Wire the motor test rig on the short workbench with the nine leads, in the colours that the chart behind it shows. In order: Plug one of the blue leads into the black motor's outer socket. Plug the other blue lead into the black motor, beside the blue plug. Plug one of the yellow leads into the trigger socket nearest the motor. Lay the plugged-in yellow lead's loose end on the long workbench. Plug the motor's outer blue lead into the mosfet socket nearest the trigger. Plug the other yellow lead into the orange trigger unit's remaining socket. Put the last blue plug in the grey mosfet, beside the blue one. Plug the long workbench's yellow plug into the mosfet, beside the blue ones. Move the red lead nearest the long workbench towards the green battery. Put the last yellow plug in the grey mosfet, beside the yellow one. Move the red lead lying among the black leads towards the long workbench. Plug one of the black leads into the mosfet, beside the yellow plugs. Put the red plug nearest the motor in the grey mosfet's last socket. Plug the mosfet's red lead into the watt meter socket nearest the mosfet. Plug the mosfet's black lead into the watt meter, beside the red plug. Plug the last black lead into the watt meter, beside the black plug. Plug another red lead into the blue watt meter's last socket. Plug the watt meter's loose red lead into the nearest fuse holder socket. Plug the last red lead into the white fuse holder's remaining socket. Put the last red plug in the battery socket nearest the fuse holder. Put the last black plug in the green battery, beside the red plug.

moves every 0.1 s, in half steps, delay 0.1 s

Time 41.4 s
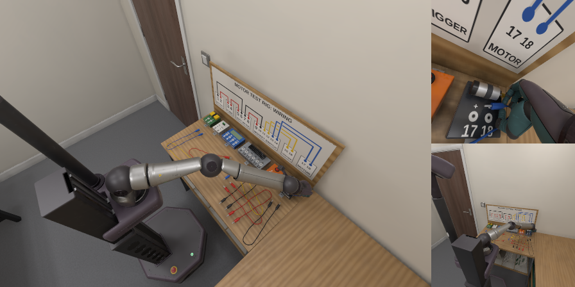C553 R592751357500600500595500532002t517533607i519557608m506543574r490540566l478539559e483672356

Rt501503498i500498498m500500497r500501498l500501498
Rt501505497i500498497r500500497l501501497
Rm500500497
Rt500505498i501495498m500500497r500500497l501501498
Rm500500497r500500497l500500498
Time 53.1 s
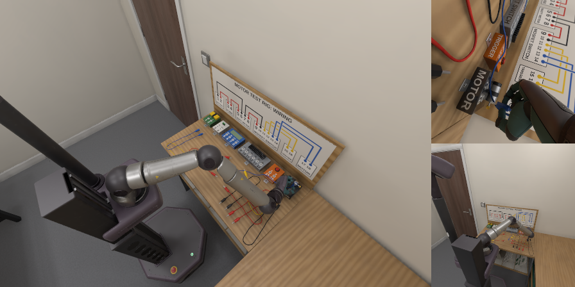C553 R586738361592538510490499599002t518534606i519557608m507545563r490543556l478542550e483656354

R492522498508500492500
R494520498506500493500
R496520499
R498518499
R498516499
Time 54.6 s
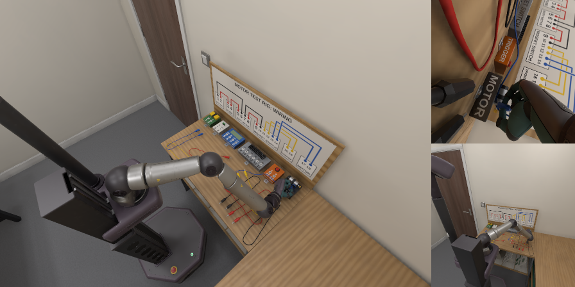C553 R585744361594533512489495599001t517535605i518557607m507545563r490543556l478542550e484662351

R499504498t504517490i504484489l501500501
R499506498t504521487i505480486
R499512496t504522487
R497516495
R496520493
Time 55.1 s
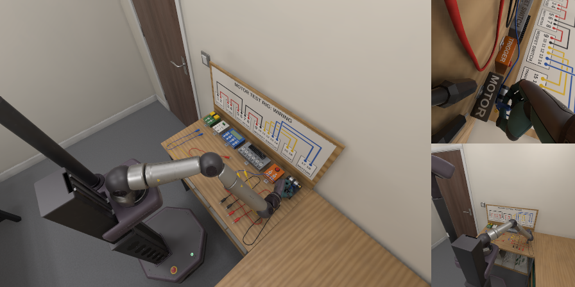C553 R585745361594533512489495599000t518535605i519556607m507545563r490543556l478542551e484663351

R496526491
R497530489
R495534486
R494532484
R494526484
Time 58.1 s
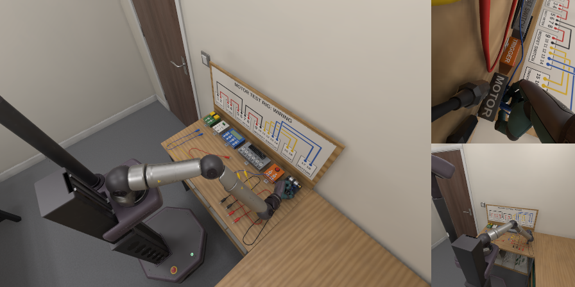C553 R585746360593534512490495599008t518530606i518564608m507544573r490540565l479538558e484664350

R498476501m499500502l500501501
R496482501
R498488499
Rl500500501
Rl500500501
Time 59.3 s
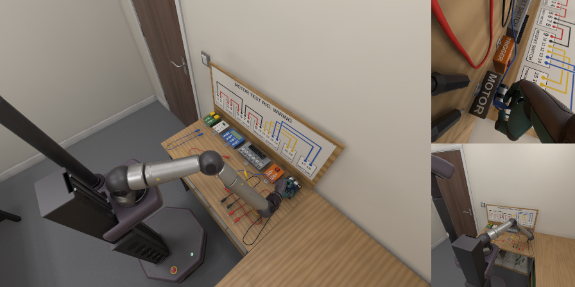C553 R585744360591540510490498599008t518531606i518564608m506543575r490540566l479539560e484660353

hold
hold
hold
hold
Rt500505500i501495500
hold
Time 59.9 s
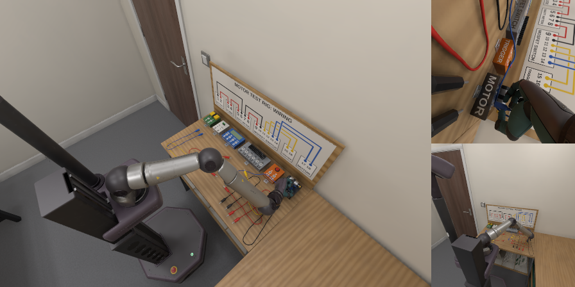C553 R585745360589545509490500599008t518531606i518564608m506543575r490540566l479539560e484659354

Ri500495500
Rt500497500i500495500
Rt500499499i500498498m500500499
Rt501505497i502494496m500500497r500501498l500501498
Rt501511495i502490494r500500497l501500497
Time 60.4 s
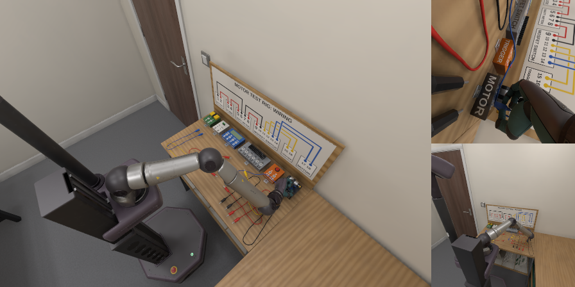C553 R585745360589545509490500599003t517532606i518558608m506543574r490540566l479539560e484659354

Rt501511495i502490495m500500497l501500497
Rt501511495i501489495m501500497r500500497l501501497
Ri502489494m501500497r500500497l501500497
Rt501512494m500500497l500500498
Ri502488494m500500497r500500497l500500498
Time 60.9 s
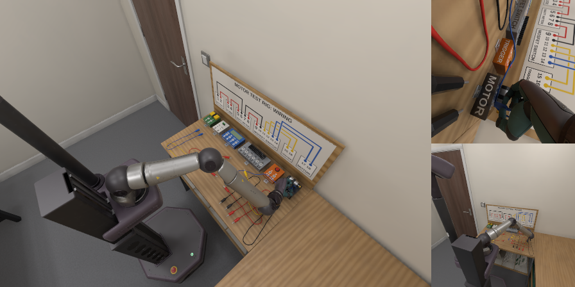C553 R585745360589545509490500599001t518534606i519557607m507544569r491540561l479540555e484659354

hold
Rm500500497r500501497l500501498
Rt502514492i503486492m500500497l500501498
R498500499t503520487i504481487
Rt503521486i505480486m500501498r499501499l500501499
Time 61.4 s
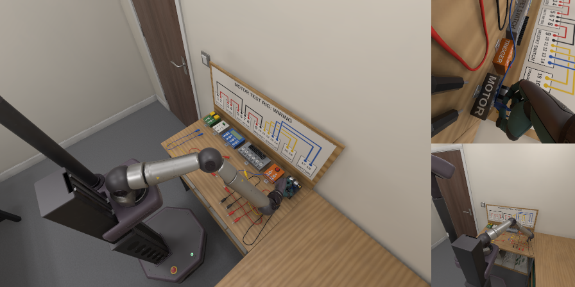C553 R585745360589545509490500599001t517534606i518557608m507544565r491541557l479541552e484659354

R498504499t503523485i505479485
R497510497m500501499r499501499l500501499
R497516495
R496522493
R496528491
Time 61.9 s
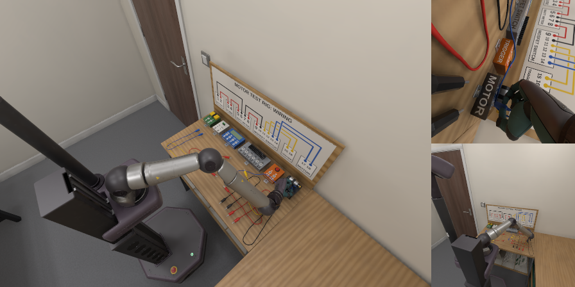C553 R585745360589545509490500599001t517535606i518557608m507545563r490542556l478542551e484660354

R497530489r500501499
R495530486
R494530484
R493530481
R491528481
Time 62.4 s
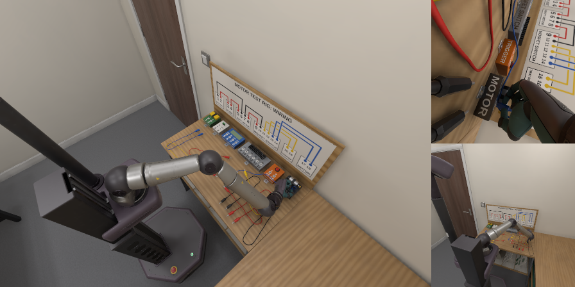C553 R585746360589544510489499599000t514536605i518558609m507545563r490543556l478542551e484662353

R492526485
R491526489
R493526494
R495526496
R498526493
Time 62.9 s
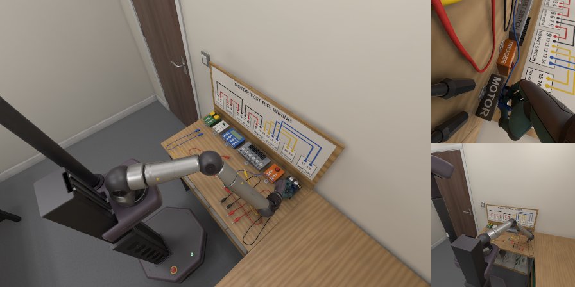C553 R584747360589544510490499599000t514537605i518559609m507545563r490543555l478542551e484662353

R501524488
R500522484
R499520479
R497520481t506520488r500501500
R494520484
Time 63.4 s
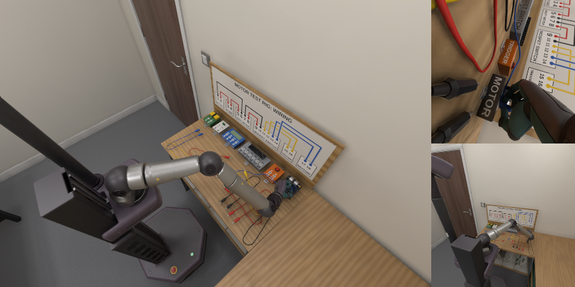C553 R585748360589544510489499599000t514537605i518559609m507545563r490543555l478542551e484663352

R494520486
hold
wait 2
R498510491
R499500496
R501494498
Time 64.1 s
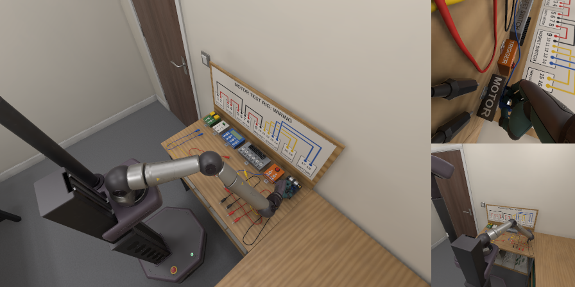C553 R585747360589545510490499599000t514538605i518559609m507545563r490543556l478542551e484662352

R500492500
hold
hold
hold
Rt503511494i503487493
R499498498t500501500i500499500
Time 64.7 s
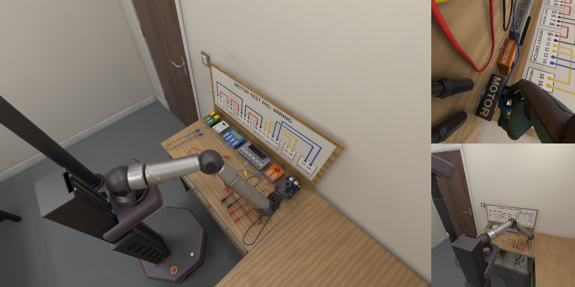C553 R585747360589545509490500599000t515537606i518559609m507545563r490543556l478542551e484661353

R499498498t499498500i499502500
R499500498t499496500i497504499
R502494501t500493500i499505499m500499503r500499502l500499501
R501490502t502493501i499504499m500500506r500496504l501497503
R499488502t502497501i499502499m500500506r500499505l500499504
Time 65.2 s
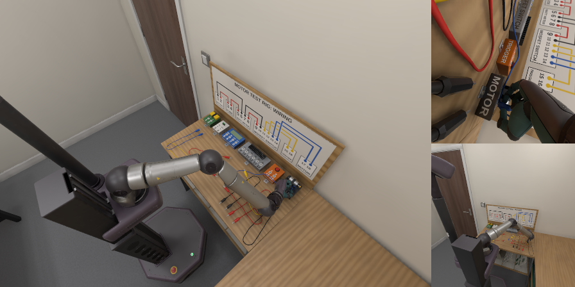C553 R585746360589545509490500599007t515532606i518564609m507544565r490543557l478541551e484661353

R499490502i500500499m500500506r500499503l500499503
Rt501501500i500499500m500499505r500501505l500500506
Ri500499500m500499504
hold
Rr500500502
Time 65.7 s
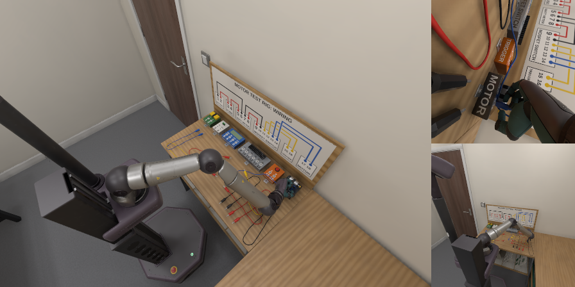C553 R585745360589545509490500599008t517530606i518564608m507543573r490541564l478539559e484660353

Rm500500501
Rr500499501
Rt500504500i501495500r500499501
hold
Rt500504500i500495500
Rt500501500i500499500
Rt501502498i501496497m500500499r500500499
Rt501506496i502491495m500500497r500500497l501500498
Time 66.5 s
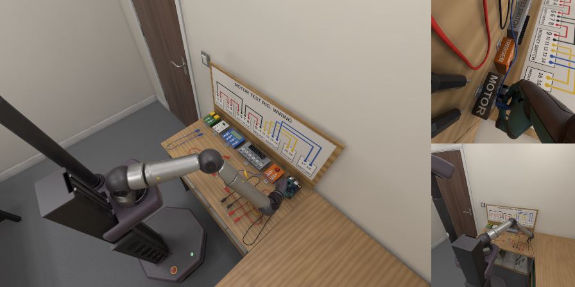C553 R585745360589545509490500599003t517534607i518560609m507543574r490540566l478540559e484660354

Rt501510494i502488493
Rm500500497r500500497l501500497
Rt501511495i502489495m500500497r500500497
Rm500500497l501500498
Rm500500497r500500497l500500498
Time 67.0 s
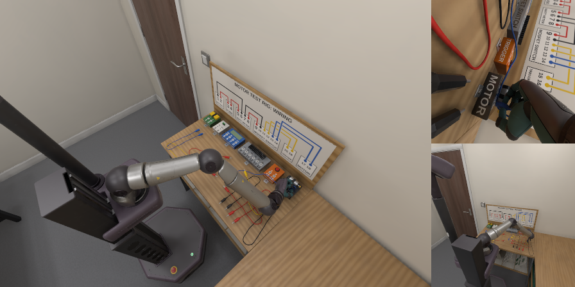C553 R585745360589545509490500599001t518535605i518558607m507543569r490540562l479540556e484660354

Ri502489494m500500497l500500498
R498498499
Rt500507497i501492496m500500497r500501497l500501498
Rt500504498i501494497m500500497l500501498
R498496499t500505498l500501498
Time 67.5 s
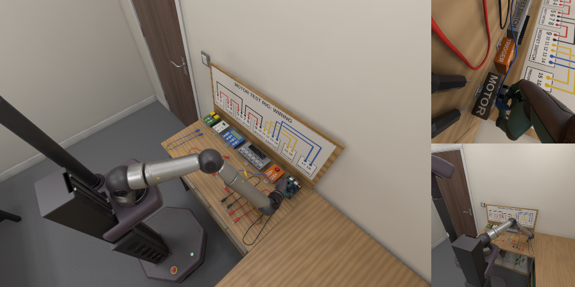C553 R585745360589545509490500599001t518535606i518558608m507543565r490540558l479540553e484660354

R498492499m500501498r499501499l500501498
R498488499t500506497
R498482499m500502499r499501499
R498476499t500508496i501492496r500502499
R496472499t501509495i502491495
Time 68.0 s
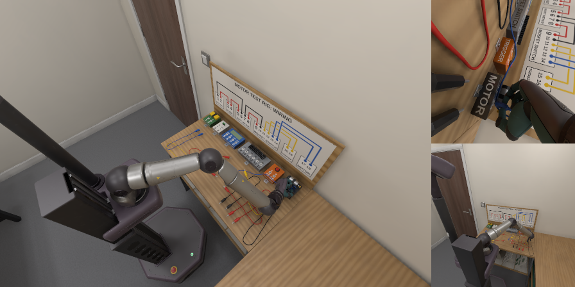C553 R585744360589545509490500599002t518534606i518558608m507545562r490542556l478542551e484658354

R496470499t501511494i502489494
R494466498500502500500
R495454496501506498500t501510496i502490495
R493444496501512498500t500507497i501493497
R494434492501524498500
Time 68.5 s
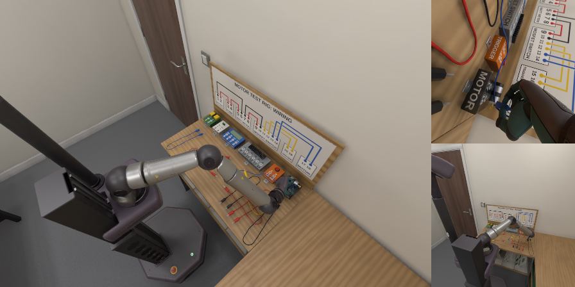C553 R585737360589545508492500600002t518534606i518557608m507545562r490543556l478542551e482652356

R492430490500536500500
R492428485500546500500e465420551
R492428483498550499500
R493428481498552499500
R493430481500552500500
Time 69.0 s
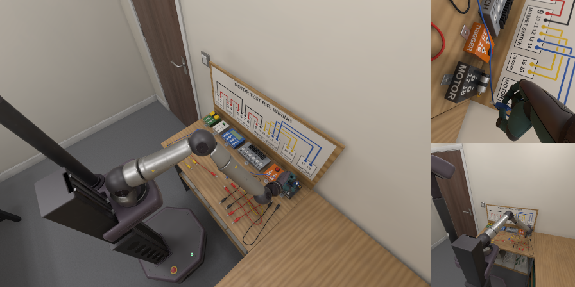C553 R584723356588544484518500598002t517534606i518558608m507545562r490543556l478542551e476636365

R492440485500544500500t502508496i502491495
R493454488500536500500t502510495i502490494
R494470492500524500500t502511494i503489493
R497482495t501507497i502493496
Ri500493497
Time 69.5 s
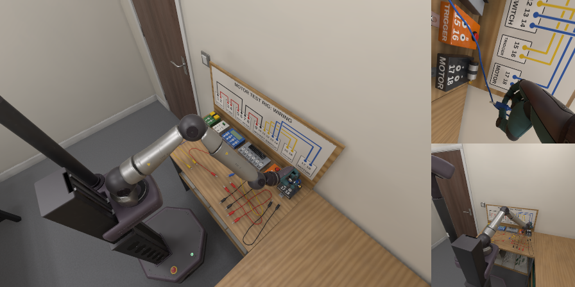C553 R583714353581544462543500590001t517535606i522557608m507545562r490543556l478542551e470628371

hold
hold
hold
hold
hold
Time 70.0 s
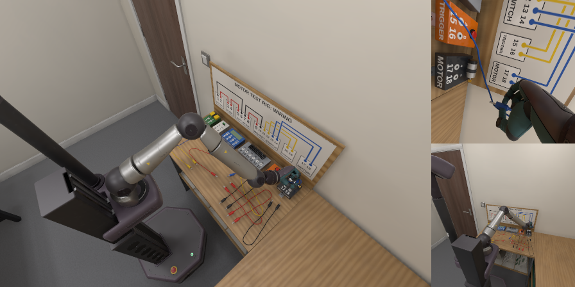C553 R583713353581544461544500590002t517534606i518558608m507545562r490543556l478542551e470628371

R499504498503506503500
R499510496506514508500
R498518493512526516500
R498524491519538522500
R498530491522544525500
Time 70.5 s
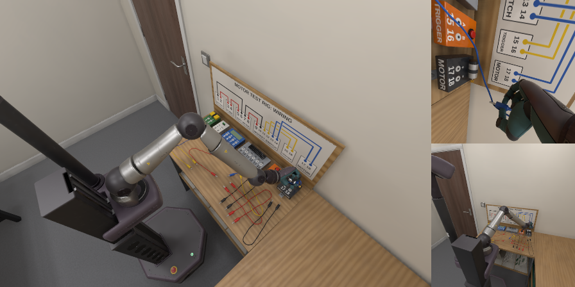C553 R583716351572552454554499584002t517534606i518558608m507545562r490543556l478542551e469628371

R499532489524548527500
R497534489524548527500t502509496i502492495
R497534487522546527500t501507497i501493496
R492540483516536519500t501506497
R487546478508524510500i501494497
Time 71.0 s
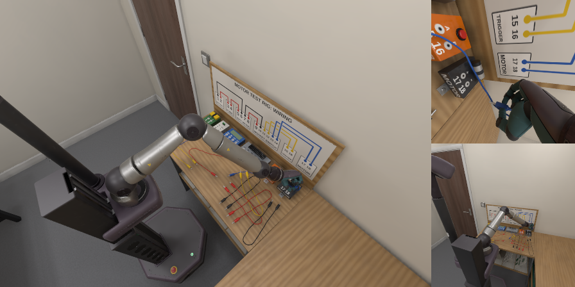C553 R582724349545570445578499563002t517534606i518557608m507545562r490543556l478542551e471630370

R480552474498512501500
R477554471489502493500
R475556470486492490500
R476552473485484488500
R480546476483472485500
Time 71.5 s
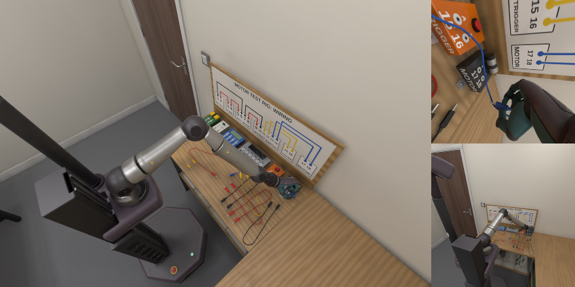C553 R578735343546566441579500562002t517534606i519557608m507545562r490543556l478542551e471640378

R482542481483464485500
R487534486485464486500
R490526491489472489500
R493514494494482492500
R495506496
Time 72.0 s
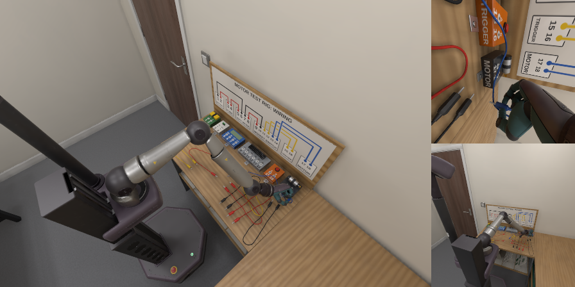C553 R576741341563556447564500576002t517534606i519557608m507545562r490543556l478542551e473649380

hold
R499500498500498500500
hold
hold
R498498499
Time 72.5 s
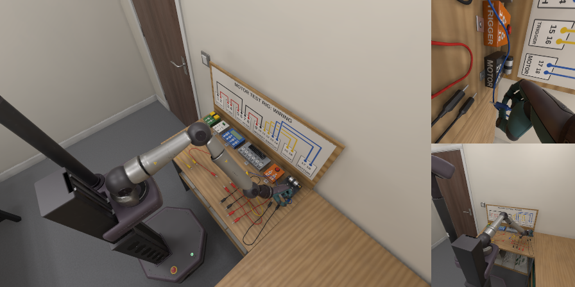C553 R576742341565556448563500578002t517534606i519557608m507545562r490543556l478542551e473649379

hold
R497498497501498502500
R492498492504496507500
R486496484510492515500
R480494476516488523500
R475492468521484531500t501507497i501493496
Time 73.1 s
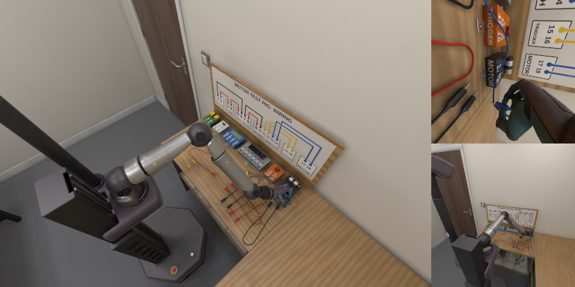C553 R575742339562562452560501580002t517534606i519557608m507545562r490543556l478542551e475644373

R474490466524480534500t501508496i501492495
R473490463525480536500t502510496i502491495
R473492463525482536500t502511495i502489494
R469500460525486538500t502513494
R467508460525492538500t502514493i503487493
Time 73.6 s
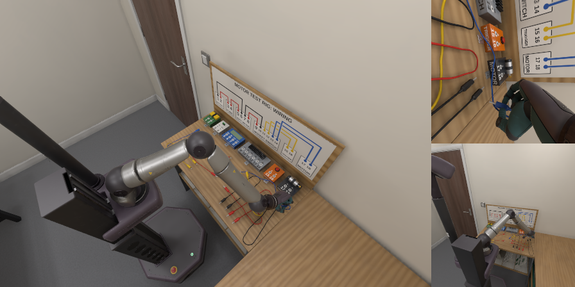C553 R569741333550581471550500587001t518535606i518557608m507545562r490543556l478542551e478634352

R464516457523498537500
R462522458521502537500i503487492
R462524456521504537500t501510495i502490494
R464526459519504536500t501506497i502494497
R467524462518504532500i501494497
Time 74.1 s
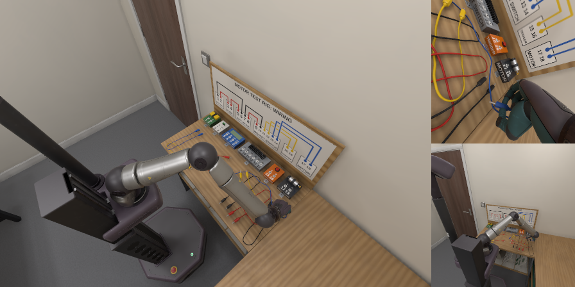C553 R562746325528595485550500587001t518535606i518557608m507545562r490543556l478542551e481638343

R473520470514504525500
R481512480510504517500
R489504489506502510500
hold
R496500499
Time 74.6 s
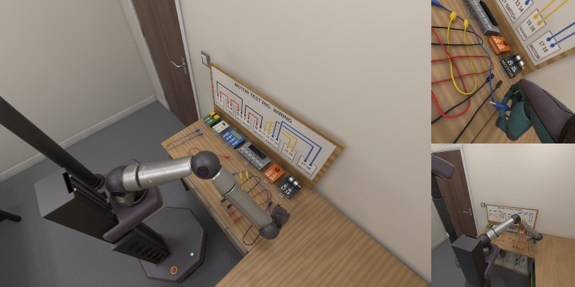C553 R558749321516598491552500586002t518534606i518557608m507545562r490543556l478542551e482643339

hold
hold
hold
R501498504503506503500
R508496510508516508500
R516496517515528514500
